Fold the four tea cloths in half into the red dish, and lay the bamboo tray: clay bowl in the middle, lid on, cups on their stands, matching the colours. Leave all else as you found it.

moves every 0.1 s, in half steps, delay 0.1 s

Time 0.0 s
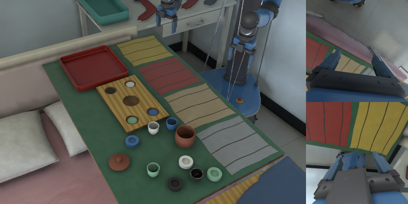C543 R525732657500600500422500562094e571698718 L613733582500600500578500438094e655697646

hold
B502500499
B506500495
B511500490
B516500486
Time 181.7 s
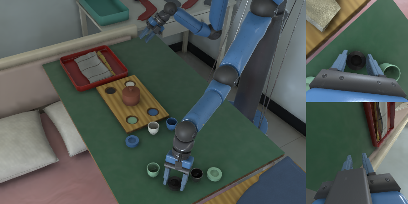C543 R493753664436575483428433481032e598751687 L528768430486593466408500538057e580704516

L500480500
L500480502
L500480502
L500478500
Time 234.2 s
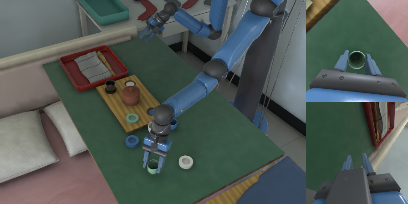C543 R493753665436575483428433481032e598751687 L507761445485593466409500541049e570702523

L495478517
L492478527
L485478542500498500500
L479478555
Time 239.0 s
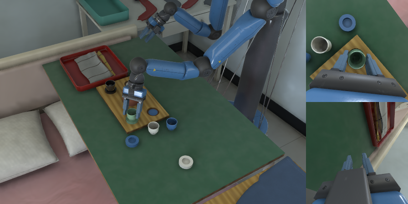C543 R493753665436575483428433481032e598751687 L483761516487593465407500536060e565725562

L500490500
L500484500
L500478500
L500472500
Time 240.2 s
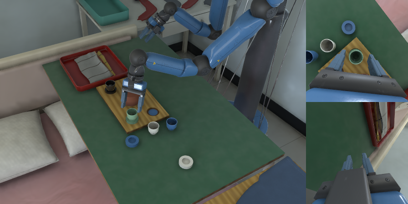C543 R493753665436575483428433481032e598751687 L483750516487593465407500536068e563723561

L517498482
L524498475
L527498472
L531498468498498502500
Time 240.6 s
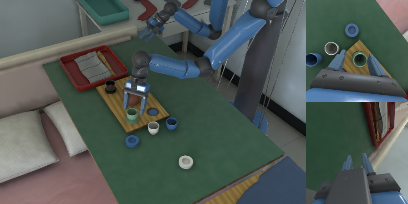C543 R493753665436575483428433481032e598751687 L487750512486593465407500536068e564724559

L534498465
L539498460
L541498456498500500503
L544500452496498501500
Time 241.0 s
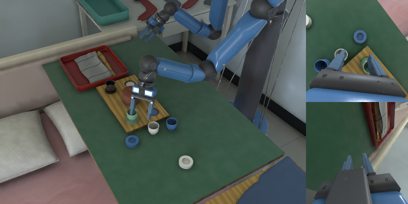C543 R493753665436575483428433481032e598751687 L495750503486592464407500536068e569727556

L548500449
L555500446498498500500
L558504442498498500500
L561508437498498500500
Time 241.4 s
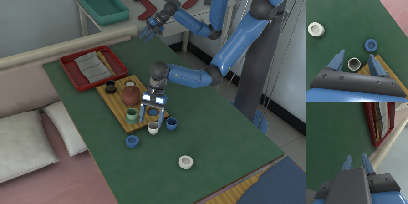C543 R493753665436575483428433481032e598751687 L506750492486591462406500534071e575730553

L563508435498498502500
L563510437498498502500
L560508439498498500500
L558510442498498500500
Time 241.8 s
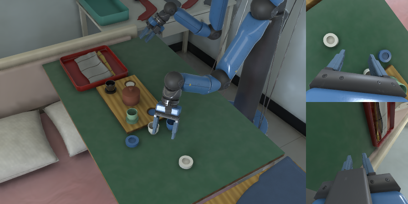C543 R493753665436575483428433481032e598751687 L520752477486591460406500533071e583733548

L553512448498498502500
L546512454496498499500
L540510462498498500500
L536512467498498500500
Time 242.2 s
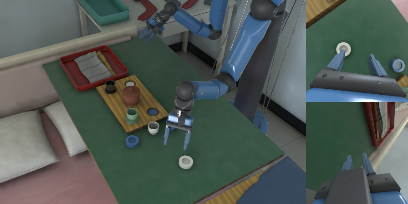C543 R493753665435575483428433481032e598751687 L531755466486590458405500532071e589734544

L531514470498498500500
L526512474
L522510477498498502500
L519510483
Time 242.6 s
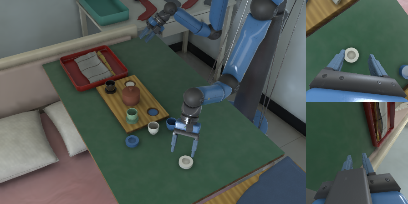C543 R493753665436575483428433481032e598751687 L537757460486589457405500531071e592735542

L514508488
L507504491
hold
hold
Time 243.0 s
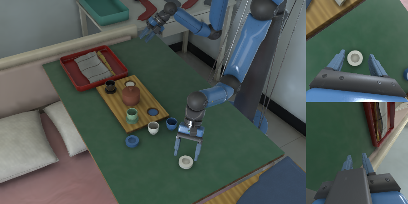C543 R493753665436575483428433481032e598751687 L540759457486589457405500530071e594735542

hold
L502504500
L502510498
L502516498
L502518498
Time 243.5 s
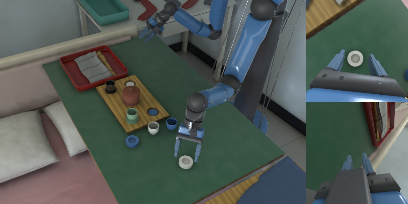C543 R493753665436575483428433481032e598751687 L540761457486589457405500530071e594735542

L502518498
L500518498
L500520500
L502518500
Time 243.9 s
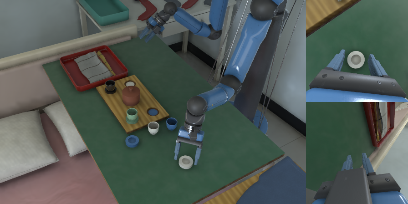C543 R493753665436575483428433481032e598751687 L540765457486589457405500530071e595736543

L502516500
L500514500
L500510500
L500506500
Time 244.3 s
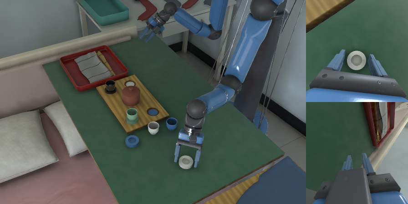C543 R493753665436575483428433481032e598751687 L541769456486589457405500530071e595737543

hold
L500500502
L500500502500500500494
hold
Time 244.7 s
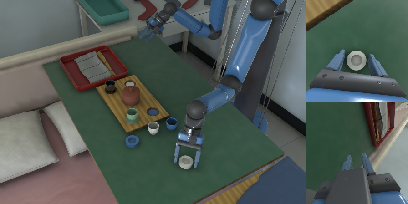C543 R493753665436575483428433481032e598751687 L541769457486589457405500530071e596737544

hold
hold
L500498500500500500494
hold
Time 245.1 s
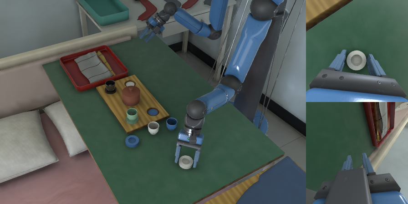C543 R493753665436575483428433481032e598751687 L541769457486589457405500530059e596737544

L500498500500500500494
hold
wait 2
L500492500500500500494
L500484500
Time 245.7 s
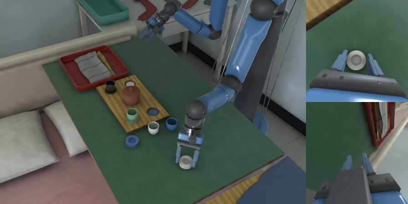C543 R493753665436575483428433481032e598751687 L541769457486589457405500530057e596737544

L500478502
L500476502
L501476504
L501476506
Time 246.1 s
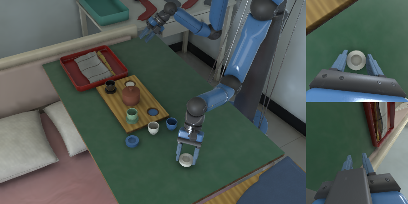C543 R493753665436575483428433481032e598751687 L540765457486589457405500530057e595736543

L498478510500502500500
L496478515500504500500
L494478527500506500500
L490478539500508500500
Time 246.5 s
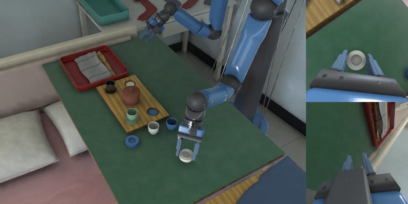C543 R493753665436575483428433481032e598751687 L540760459486589457405500532057e595736543

L486478550500510500500
L482478562500510500500
L481480572500510500500
L478480577500510500500
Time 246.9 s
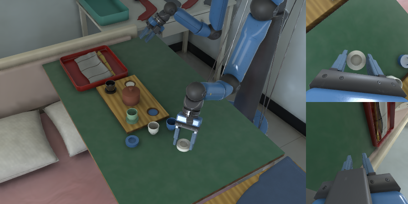C543 R493753665436575483428433481032e598751687 L537755470483589458408500538057e595739548

L475484579502510498500
L475490579502510498500
L473494579500512500500
L473496579500514500500
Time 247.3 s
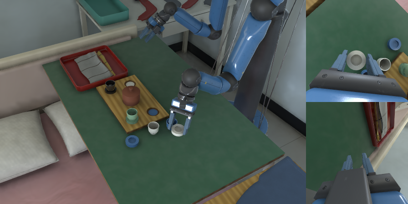C543 R493753665436575483428433481032e598751687 L532752488480589459411500545057e595742556

L473496581502516500500
L471496584502516500500
L468498586500516500500
L468498586500516500500
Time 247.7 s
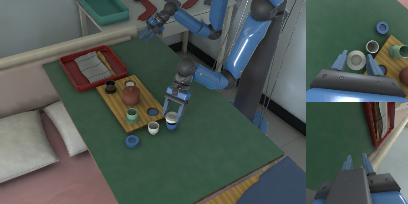C543 R493753665436575483428433481032e598751687 L526751506475589462417500555057e596744564

L466498588500516500500
L464498587502516500500
L463498583502516500500
L463498579500516500500
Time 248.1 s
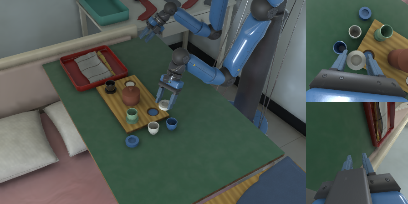C543 R493753665436575483428433481032e598751687 L518751525471589465424501565057e595745570

L462500577500516500500
L460500575502518500500
L458500574502518500500
L460502573500516500500
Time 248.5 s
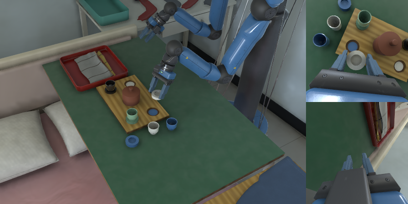C543 R493753665436575483428433481032e598751687 L509751543467589469433501574057e593745575

L463502569500516502500
L463504567502518502500
L464504563502516500500
L464504559500516500500
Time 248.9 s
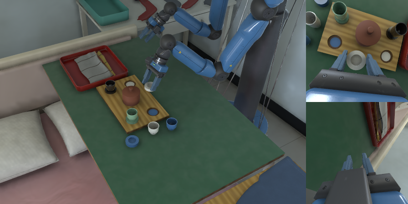C543 R493753665436575483428433481032e598751687 L501752558463589474443500582057e589743579

L463504555500514500500
L457506552500510500500
L452508549500510500500
L448510545502510500500
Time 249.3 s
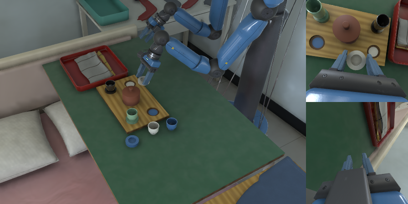C543 R493753665435575483428433481032e598751687 L492753571461589478451501587057e584741583

L452512537502508500500
L455512529500508502500
L462512520500508502500
L472514514500508500500
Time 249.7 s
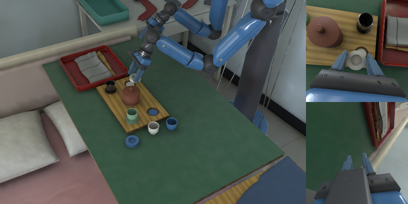C543 R493753665436575483428433481032e598751687 L481756579459589480458500591057e577737586

L481514507500506500500
L490514502
L494516499
L494516497
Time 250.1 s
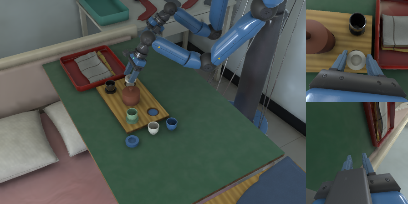C543 R493753665436575483428433481032e598751687 L476759581459589482461501592057e575736586

L496516497
L498512500
L500508500
hold
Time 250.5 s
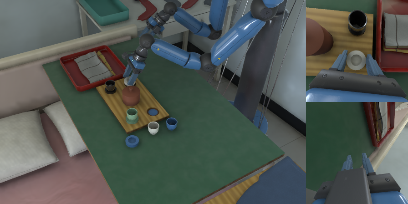C543 R493753665436575483428433481032e598751687 L475763581459589482461500592057e575736586

hold
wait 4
L502498498
hold
L500498500
